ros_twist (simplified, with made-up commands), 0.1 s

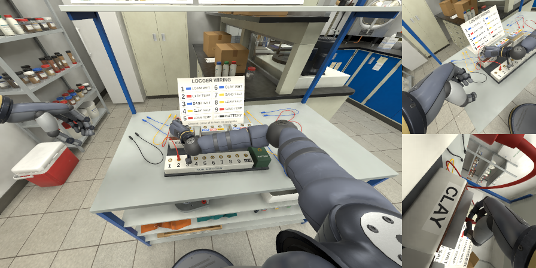R 684 -113 122, 85 -47 -24, 50 86 7, 0, tips 16 36 106, 19 56 108, 6 45 63, -10 43 56, -22 42 51. L 499 202 303, -17 -30 -94, -87 50 0, 26, tips 15 -26 124, 21 -67 125, 4 -67 125, -12 -68 122, -28 -70 109. Base. Head -19 43. Camera 127 -26 569, 69 -24 -68, -33 -94 0

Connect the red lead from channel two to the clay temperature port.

right_twist: {linear: {x: 0.008, y: 0.003, z: -0.006}, angular: {x: 0.00, y: 0.00, z: 0.00}}
right_gripper: {position: 0.000}
right_thumb: {thumb_x: 0.000, thumb_y: 0.000, thumb_z: 0.000}
right_index: {index_x: 0.000, index_y: 0.000, index_z: 0.000}
right_middle: {middle_x: 0.000, middle_y: 0.000, middle_z: 0.000}
right_ring: {ring_x: 0.000, ring_y: 0.000, ring_z: 0.000}
right_little: {little_x: 0.000, little_y: 0.000, little_z: 0.000}
left_twist: {linear: {x: 0.000, y: 0.000, z: 0.000}, angular: {x: 0.00, y: 0.00, z: 0.00}}
left_gripper: {position: 0.026}
left_thumb: {thumb_x: 0.000, thumb_y: 0.000, thumb_z: 0.000}
left_index: {index_x: 0.000, index_y: 0.000, index_z: 0.000}
left_middle: {middle_x: 0.000, middle_y: 0.000, middle_z: 0.000}
left_ring: {ring_x: 0.000, ring_y: 0.000, ring_z: 0.000}
left_little: {little_x: 0.000, little_y: 0.000, little_z: 0.000}
cmd_vel: {linear: {x: 0.000, y: 0.000}, angular: {z: 0.00}}
head: {pan: 0.00, tilt: 0.00}
